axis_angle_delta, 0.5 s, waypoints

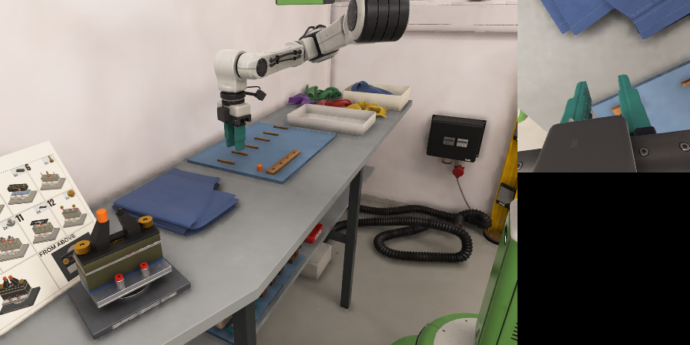R 689 55 1008, 0 1 -100, 95 -32 0, 33. Base. Camera 99 901 1397, 47 -77 -42, -86 -51 -3

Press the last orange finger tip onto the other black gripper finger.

position: 0.8 -14.5 -5.5; rotation: -1.00 0.01 0.00 0.7
base: 0.0 0.0 0.0
